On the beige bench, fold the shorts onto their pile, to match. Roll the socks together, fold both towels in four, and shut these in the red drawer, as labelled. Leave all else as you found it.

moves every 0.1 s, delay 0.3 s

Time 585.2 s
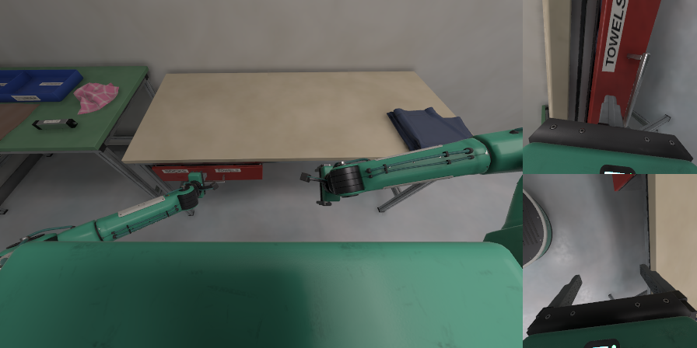C558 R554648333499591542500458591110e637558304 L428682367499556583500583444000e363618265 E500557

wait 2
L501499500
L500499501
L500499502
L500499502
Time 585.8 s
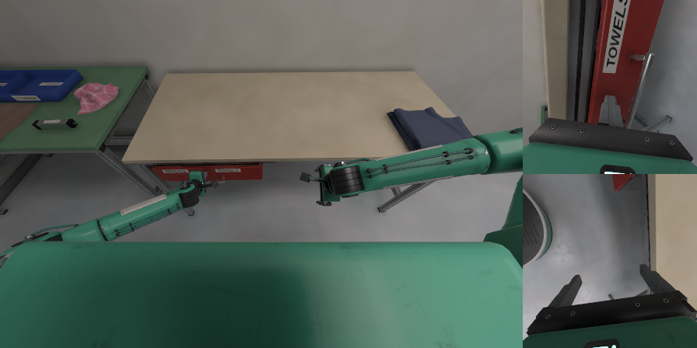C558 R554648333499591542500458591110e637558304 L428683369500556583500583444000e364619266 E500557

L500499501
L500499501
L500499502
hold
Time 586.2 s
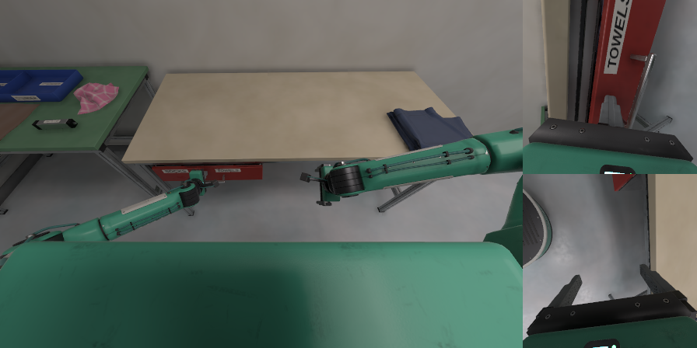C558 R554648333499591542500458591110e637558304 L428683370499556583500583444000e364619267 E500557

L500500501
L500500502
L500499502
L500499502
